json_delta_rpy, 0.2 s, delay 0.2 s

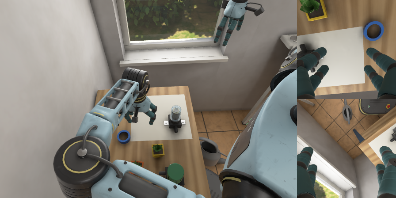R 349 -398 1115, 0 0 -100, 0 100 0, 112, tips 19 -66 131, 19 66 131, -19 66 131, -19 -66 131. L 456 46 927, 0 -1 -100, 85 53 -1, 68, tips 19 42 131, 19 -42 131, -19 -42 131, -19 42 131. Base. Camera 164 316 1555, 41 -45 -79, -78 -63 -4

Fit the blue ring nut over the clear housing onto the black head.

{"left": {"position": {"x": 14.0, "y": 21.1, "z": -25.5}, "rotation": {"roll": 0.1, "pitch": 0.0, "yaw": 3.0}}}
